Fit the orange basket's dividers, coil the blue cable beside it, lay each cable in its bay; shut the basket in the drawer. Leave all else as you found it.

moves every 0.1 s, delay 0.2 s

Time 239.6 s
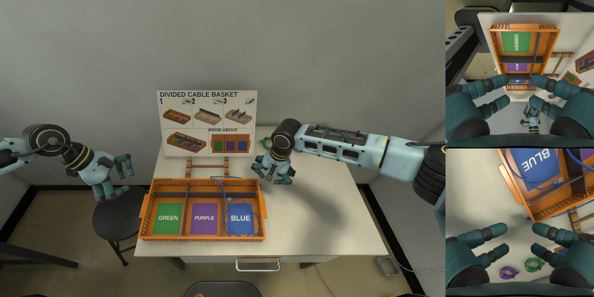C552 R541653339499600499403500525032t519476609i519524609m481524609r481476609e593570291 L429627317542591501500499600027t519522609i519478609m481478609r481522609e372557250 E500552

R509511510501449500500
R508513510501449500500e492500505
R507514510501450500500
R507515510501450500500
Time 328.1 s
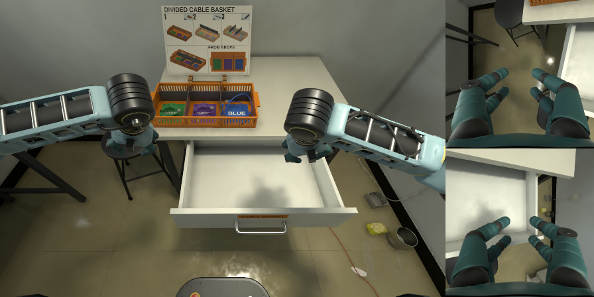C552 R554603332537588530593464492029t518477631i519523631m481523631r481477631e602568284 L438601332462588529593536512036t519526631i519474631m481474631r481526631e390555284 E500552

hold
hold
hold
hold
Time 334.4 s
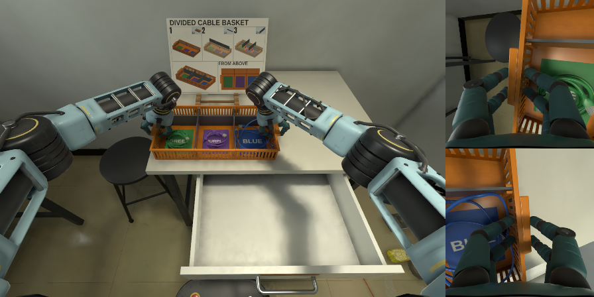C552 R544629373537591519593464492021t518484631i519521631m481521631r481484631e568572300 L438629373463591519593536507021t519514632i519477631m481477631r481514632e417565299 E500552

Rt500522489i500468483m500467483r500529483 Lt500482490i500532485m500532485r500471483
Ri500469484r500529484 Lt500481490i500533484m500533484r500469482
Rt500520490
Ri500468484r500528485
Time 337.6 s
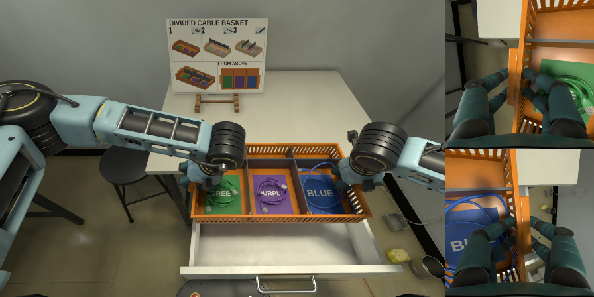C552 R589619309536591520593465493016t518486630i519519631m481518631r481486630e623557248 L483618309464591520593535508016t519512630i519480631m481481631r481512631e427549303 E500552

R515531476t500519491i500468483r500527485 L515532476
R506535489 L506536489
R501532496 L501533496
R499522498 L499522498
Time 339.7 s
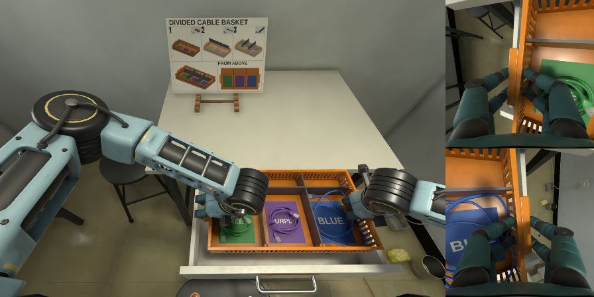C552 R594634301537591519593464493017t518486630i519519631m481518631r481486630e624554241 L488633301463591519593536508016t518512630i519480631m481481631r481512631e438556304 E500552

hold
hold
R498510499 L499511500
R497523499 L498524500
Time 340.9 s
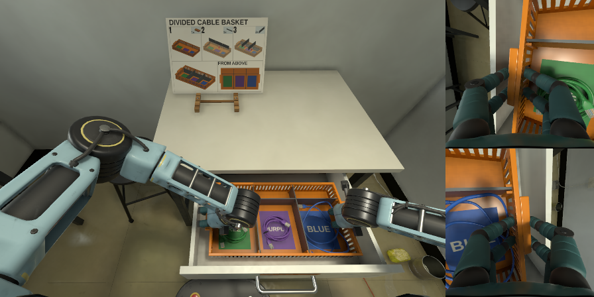C552 R594658301537591519593464493017t518486630i519519631m481518631r481486630e622566249 L487658301462591519593537508016t518513630i519480631m481481631r481512631e443570302 E500552

R499511499 L499512499
R498504498
hold
hold
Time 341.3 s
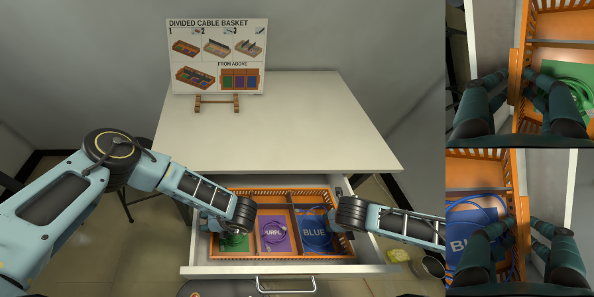C552 R594665301537591519593464493017t518486630i519519631m481518631r481486630e620569251 L487665301463591519593537508016t518512630i519480631m481481631r481512631e445573300 E500552

L500498499
Li500533482m500532483
R499501499 L500501499
R499503499 L500503499
R499505499 L500505499
R499505499 L500505499
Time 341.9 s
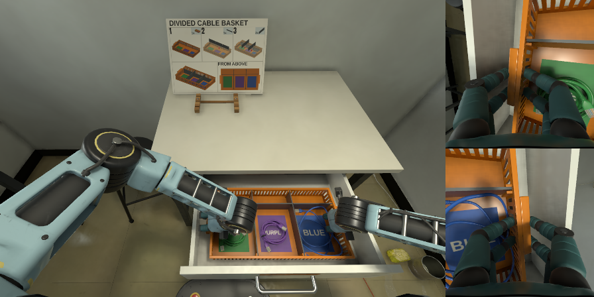C552 R594666301537591519593464493017t518486630i519519631m481518631r481486630e620570251 L488666301463591519593536508016t518513630i519480631m481481631r481512631e445574300 E500552

R499505499 L500505499
R499505499 L500505499
R499505499 L500506499
R499498499 L499499499
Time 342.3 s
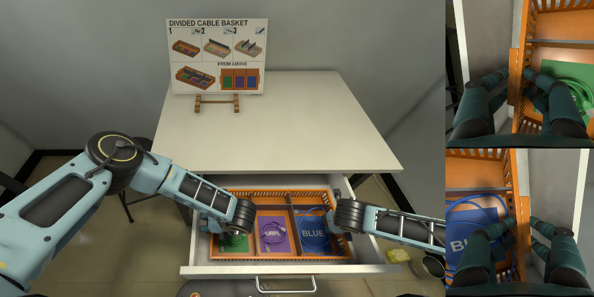C552 R594668301537591519593464493016t518486630i519519631m481518631r481486630e620571252 L488668301463591519593537508016t518512630i519480631m481481631r481512631e445575300 E500552

R499498499 L499498499
Lt500484493r500472485
hold
hold
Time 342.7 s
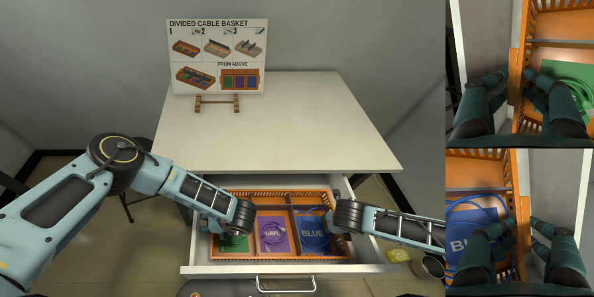C552 R594668301537591519593464493016t518486630i519519631m481518631r481486630e620571252 L488668301463591519593536508016t519512630i519480631m481481631r481512630e445575300 E500552

hold
R499499499500500499500t500516494i500470484m500471485r500525488 L500500499500500500500t500485494i500530484m500529485r500474487
Rt500507498i500485495m500486495r500512496 Lt500493498i500515495m500514495r500488495
Rt500499500i500501500m500501500r500499500 Lt500501500i500499500m500499500r500501500
Rt500498500i500503500m500503500r500498500 Lt500503500i500497500m500497500r500503500
Rt500496500i500504500m500504500r500496500 Lt500504500i500496500m500496500r500505500
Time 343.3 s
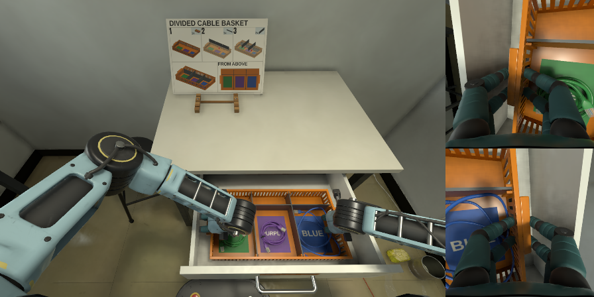C552 R594668302536591519593464493018t518485631i519519631m481518631r481485631e620571252 L488668302464591519593535508017t519513630i519479631m481480631r481513631e445575300 E500552

Rt500492500i500506500m500505500r500493500 L499500499t500509500i500494499m500494499r500510500
Rt500492500m500505499r500492500 Lt500509500r500509500
Rt500495500i500501500m500502500r500494500 Li500499500m500498500
Li500503500m500502500
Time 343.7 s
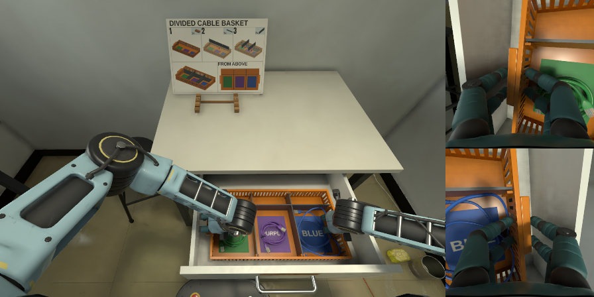C552 R594668301537591519593464493029t518479631i519525631m481523631r481480631e620571252 L488668301463591519593536508029t519520630i519474631m481475631r481520631e446575300 E500552

Ri500498500m500499500
Lt500500501
hold
Lm500501500
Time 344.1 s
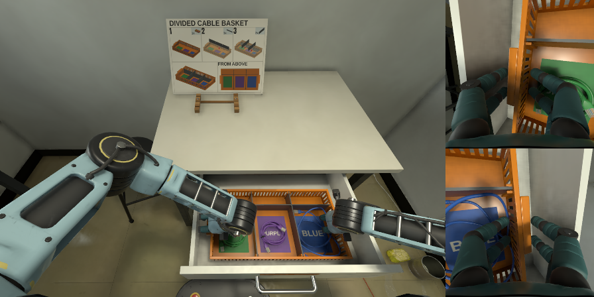C552 R594668301537591519593463493032t518476631i519524631m481524631r481476631e620571252 L488668301463591519593536508032t519524631i519476631m481475631r481524631e446575300 E500552

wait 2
R498496498 L501496499
R496491497 L502491498
R493484496 L505485497
R492478496 L506480496
R491470496 L507474495
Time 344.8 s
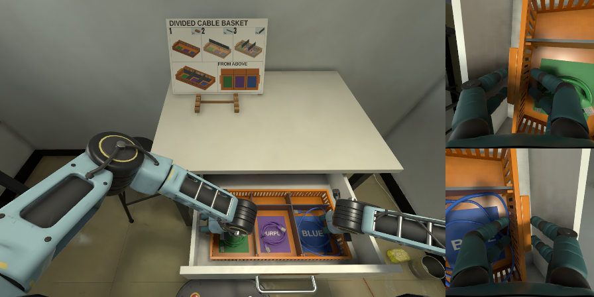C552 R593666301537591519593463493032t518476631i519524631m481525631r481476631e620570251 L489666301463591519593536508032t519524631i519475631m481474631r481524631e446574300 E500552

R491461496 L507468495
R491453501 L506459496
R490447509 L504450497
R487453519499489499500 L492449502500501498500
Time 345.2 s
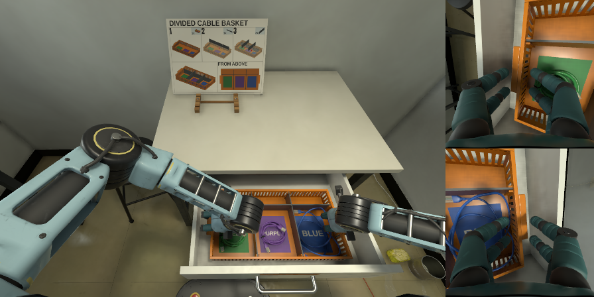C552 R590655300537591519593464493032t518476631i519524631m481524631r481476631e622565249 L491657300463591519593536508032t519524631i519476631m481475631r481524631e445569302 E500552

R485465527498475498500 L475454510501502495500
R481478530497462497500 L460465517502502492500
R477486528497456497500 L450475522503502490500
R473490524497454496500 L445482523503503489500
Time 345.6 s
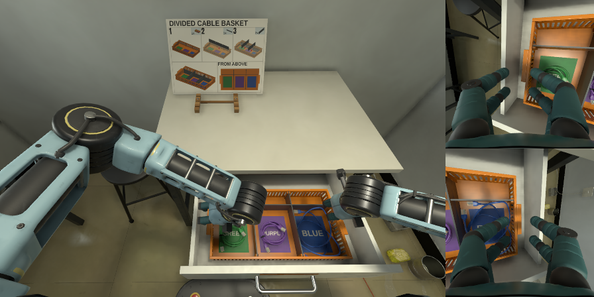C552 R585639308533591526591462517032t518476631i519524631m481524631r481476631e622562249 L485638303469593521595530507032t519524631i519476631m481476631r481524631e433558304 E500552

R472492521498454496500 L444485523503503489500
R471493520500454494500 L444486523503503490500
R471494520503454492500 L445486524503503490500
R471494516505454490500 L445486524503503490500
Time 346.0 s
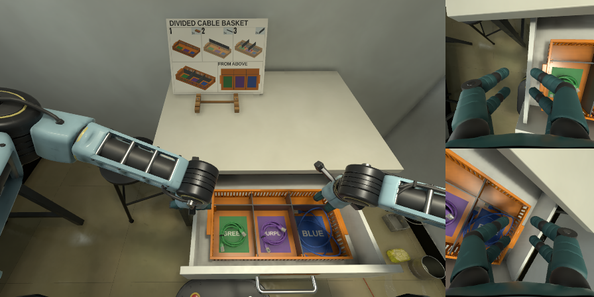C552 R575636317519590538565459564032t518476631i519524631m481524631r481476631e622563251 L466633311483595526599516504032t519524631i519476631m481476631r481524631e405550296 E500552

R471494510506455489500e499500504 L445486524503502489500
R474494502506460490500e500498500 L451488521503502490500
R479495496505468492500e501497497 L461490516503502492500
R487497494503480495500e501497497 L475493510
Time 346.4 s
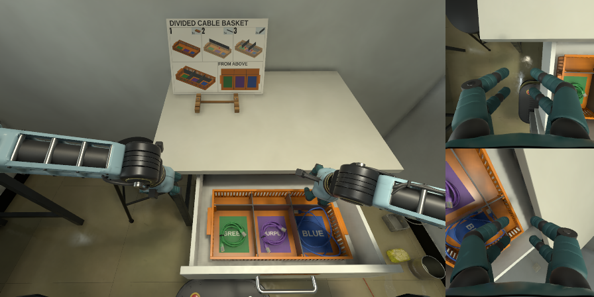C552 R566635322508587549523450584032t518476631i519524631m481524631r481476631e622564253 L450628319496596529600504501032t519524631i519476631m481476631r481524631e383548277 E500552

R494499496502490498500 L488496505
hold
hold
hold
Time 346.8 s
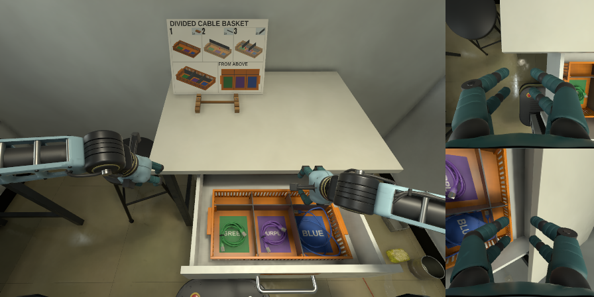C552 R561634321500584554500446584032t518476631i519524631m481524631r481476631e622563252 L441627323501595531600499499032t519524631i519476631m481476631r481524631e379548270 E500552

hold
B495498500
L500500499 B484494500
B470488500
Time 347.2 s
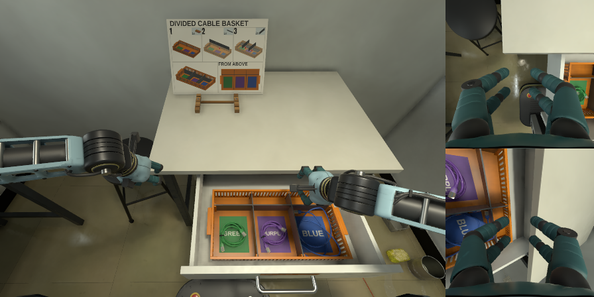C552 R561634320500584553499447584032t518476631i519524631m481524631r481476631e622563251 L441627323501595531600499500032t519524631i519476631m481476631r481524631e379548269 E500552

B458483499
B450480499
B448480500
B451481500
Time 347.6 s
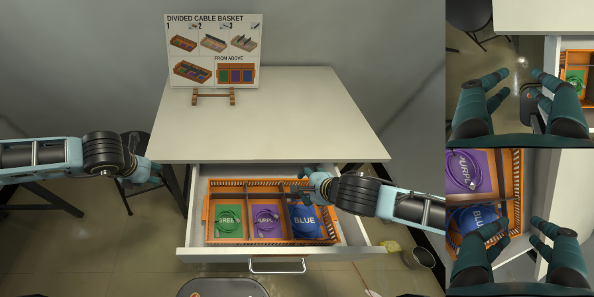C552 R561634320500584554500446584032t518476631i519524631m481524631r481476631e622563251 L441626322501595531600499500032t519524631i519476631m481476631r481524631e378548269 E500552

B458483499
B468487499
B482493500
hold
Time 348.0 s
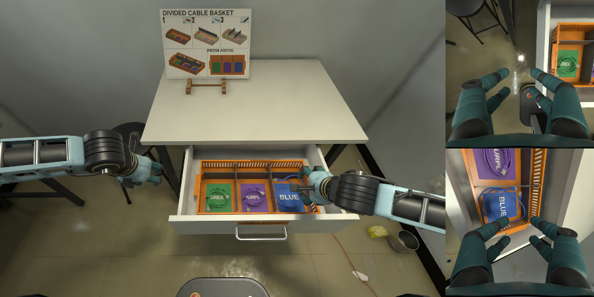C552 R561634322500584554500446584032t518476631i519524631m481524631r481476631e622563253 L441626324501595531600499500032t519524631i519476631m481476631r481524631e378548271 E500552

R497500503499500500500
R498500502
hold
hold
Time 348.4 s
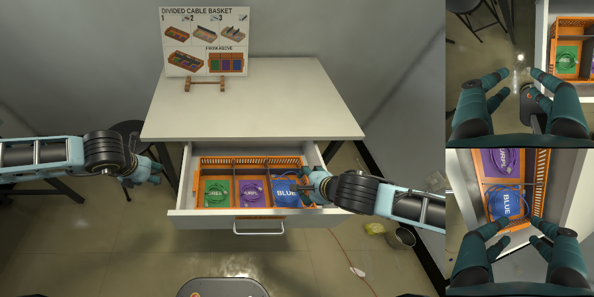C552 R561634321500585553500447585032t518476631i519524631m481524631r481476631e622563251 L441627323501595530600499500032t519524631i519476631m481476631r481524631e379548269 E500552

hold
hold
hold
hold
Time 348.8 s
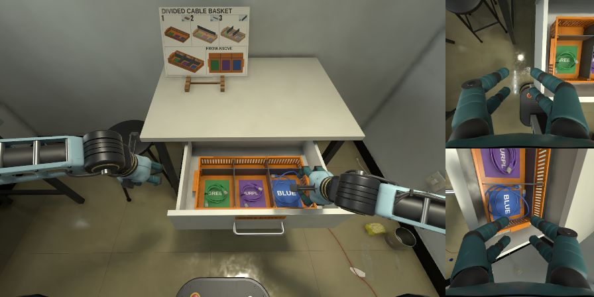C552 R561634321500585553500447585032t518476631i519524631m481524631r481476631e622563252 L441627323501595531600499500032t519524631i519476631m481476631r481524631e379548270 E500552

hold
R487502503t500502500i500497500m500497500r500503500
R472505506t500505499i500491498m500492498r500507499
R454507505t500502500i500498500m500498500r500502500
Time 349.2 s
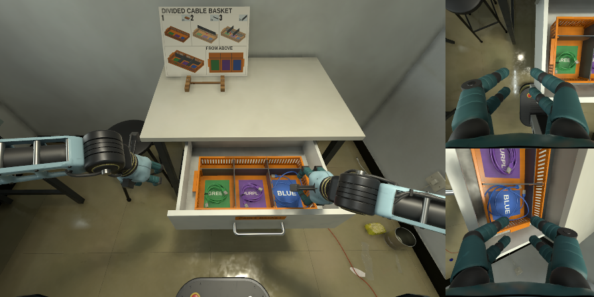C552 R560634321500585553500447585031t518476631i519524631m481524631r481476631e622564253 L441627323501595531600499500032t519524631i519476631m481476631r481524631e379548270 E500552

R443507499t500507498i500489496m500489497r500510497
R438507489t500499501i500502501m500502501r500499501
R437506479i500503501e462536537
R440505470e459535532
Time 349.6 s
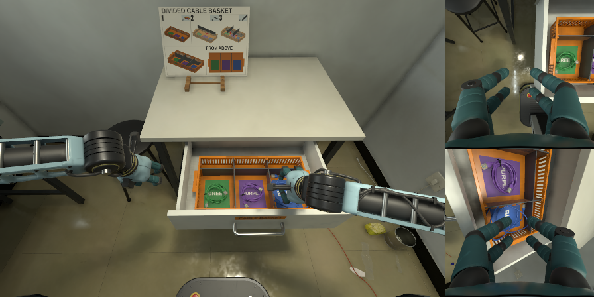C552 R539637320500585553500447585020t518481630i519517630m481517630r481482630e613576266 L441627323501595531600499500032t519524631i519476631m481476631r481524631e379548270 E500552

R443505464e457534526
R448505458e456534519
R453506454
R465512450
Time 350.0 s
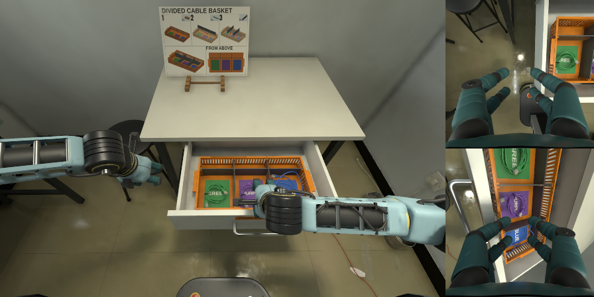C552 R519639308500585553500447585027t518479631i519521631m481521631r481479631e598589276 L441627323501595531600499500032t519524631i519476631m481476631r481524631e379548270 E500552

R479518451
R500525462
R518529474e516501484
R531531483e528492483
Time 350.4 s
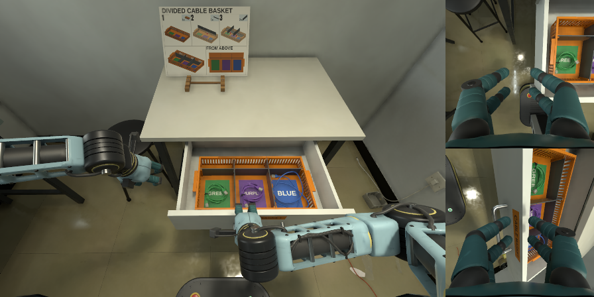C552 R513645293500584554500446584027t518478631i519521631m481521631r481479631e588599275 L441627323501595531600499500032t519524631i519476631m481476631r481524631e379548270 E500552

R535529486
R531523488
R524517490
R514510493
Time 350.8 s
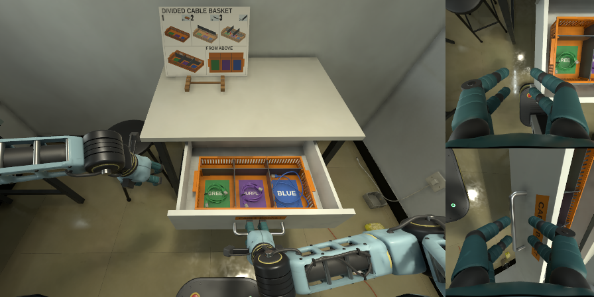C552 R523655288500584554500446584027t518478631i519521631m481521631r481479631e598596268 L441627323501595531600499500032t519524631i519476631m481476631r481524631e379548270 E500552

hold
hold
hold
hold
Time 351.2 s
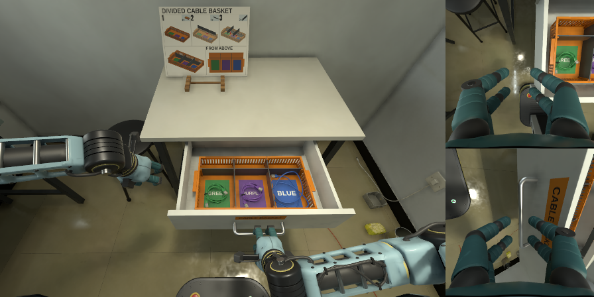C552 R527658287500585553500447585027t518478631i519521631m481521631r481479631e601595266 L441627323501595531600499500032t519524631i519476631m481476631r481524631e379548270 E500552

hold
hold
R501500500
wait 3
R500512506
R500524513499499500500
R500527515
R500521512
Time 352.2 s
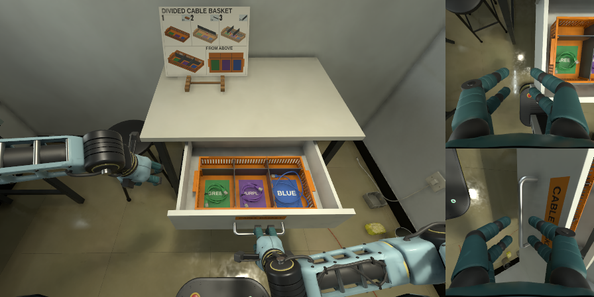C552 R527662289500585553499447585027t518478631i519521631m481521631r481479631e600595266 L441627323501595531600499500032t519524631i519476631m481476631r481524631e379548270 E500552

R500511507
hold
R501501500
hold
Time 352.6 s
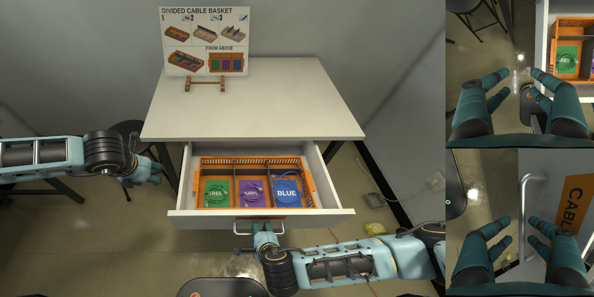C552 R527667292499585552499447585027t518478631i519521631m481521631r481479631e599596267 L441627323501595531600499500032t519524631i519476631m481476631r481524631e379548270 E500552

hold
Rt500506500i500494500m500494500r500505500
Rm500490500
Rt500506500m500495500r500505500
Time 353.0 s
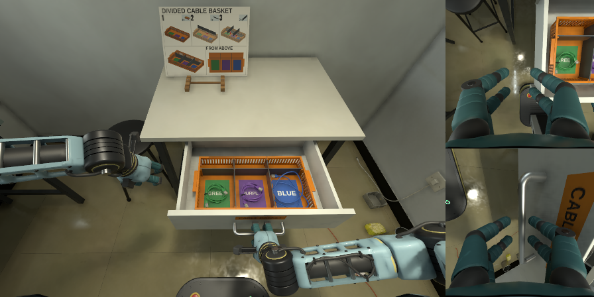C552 R527667292499585552499448585025t518479631i519521631m481521631r481480631e599596267 L441627323501595531600499500032t519524631i519476631m481476631r481524631e379548270 E500552

Rt500506500i500494500m500499500r500505500
Ri500499500r500505500
Rt500502499i500496498m500494498r500503499
Rt500503498i500491496m500489496r500507497
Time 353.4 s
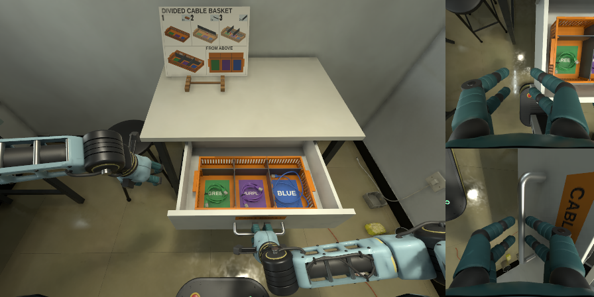C552 R527667292499585553499447585013t518487631i519516632m481517632r481486631e599596267 L441627323501595531600499500032t519524631i519476631m481476631r481524631e379548270 E500552

Rt500506496i500486494m500485494r500510495
Rm500485495
Rm500487495
hold
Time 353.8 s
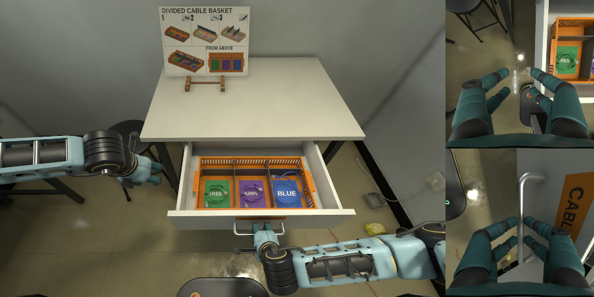C552 R527667292499585553499447585008t518490629i519513630m481513631r481490629e599596267 L441627323501595531600499500032t519524631i519476631m481476631r481524631e379548270 E500552

Rt500504499
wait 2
R500500499
R500500502e499498504
R500500507e498497506
R500500514e498496507
R500500523i500491497m500490496r500509496e498496508
R500500533e497495510
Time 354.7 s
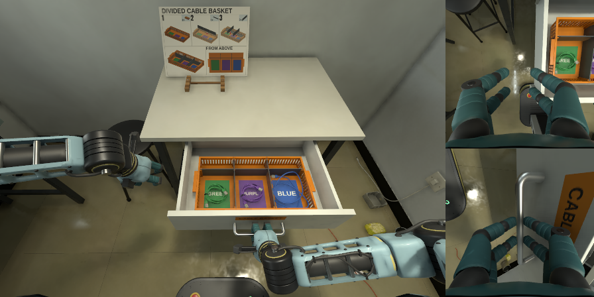C552 R527667294499585552499448585007t518489630i519512630m481512630r481489630e599595268 L441627323501595531600499500032t519524631i519476631m481476631r481524631e379548270 E500552

R500500541e496493513
R500500548e495492515
R500500554e493492517
R500500559e490492519
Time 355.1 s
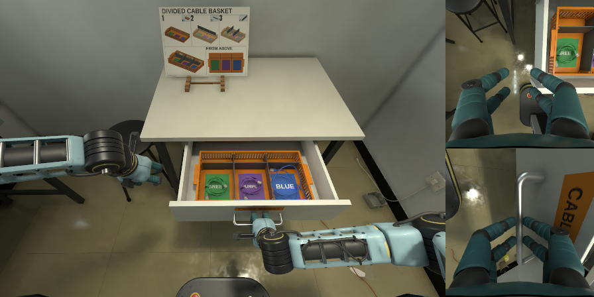C552 R527667305500585552499448585007t518488630i519512630m481512630r481488629e598593273 L441627323501595531600499500032t519524631i519476631m481476631r481524631e379548270 E500552

R500500562e488493519
R500500564e486493520
R501500563e484494519
R501500561t500506497i500493497m500492497e482494519
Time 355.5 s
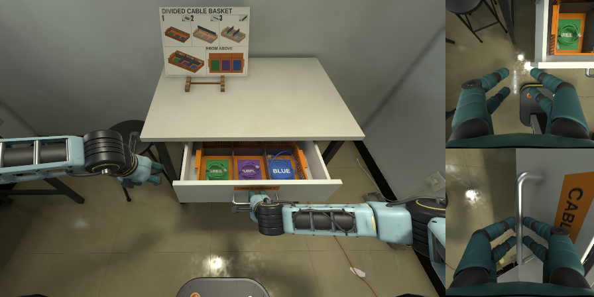C552 R526667328500585552499448585007t518488630i519512630m481512630r481488629e594590279 L441627323501595531600499500032t519524631i519476631m481476631r481524631e379548270 E500552

R501499558e480495518
R501499552e480496516
R501499546e481497514
R501499538e482497512
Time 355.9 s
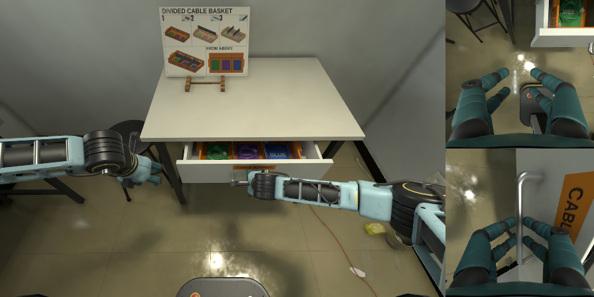C552 R526668346500585552499448585007t519488629i519512630m481512630r481489629e587588286 L441627323501595531600499500032t519524631i519476631m481476631r481524631e379548270 E500552

R501499532e484498510
R501499525e487498508
R501499519
R501499511
